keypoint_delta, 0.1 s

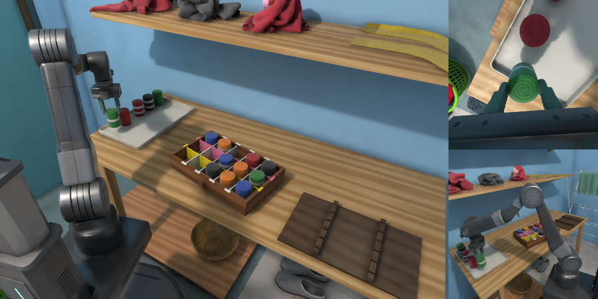R -491 644 1146, 0 100 0, 99 0 11, 51. Base. Camera 768, 0 60 80, 100 -1 0

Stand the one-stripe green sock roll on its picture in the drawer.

R539476474514501500485500497 B500500500
